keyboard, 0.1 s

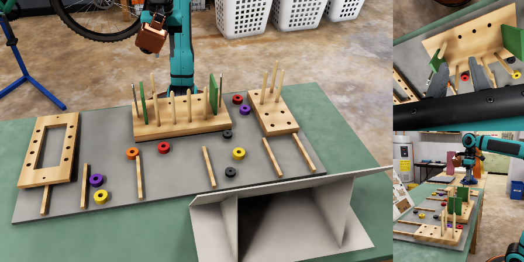R -102 508 860, -1 100 0, 100 1 4, 34. Camera 749, -1 70 72, 100 1 0

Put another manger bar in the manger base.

> d26 f1 w5
